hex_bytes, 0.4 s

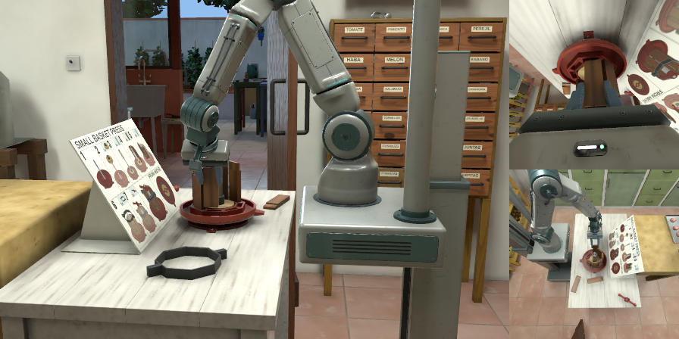R -116 317 1370, 4 81 58, -100 -1 9, 37. Base. Camera 456, 0 21 98, 100 0 0

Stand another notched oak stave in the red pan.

7FD8008178087F0810C1F800800800
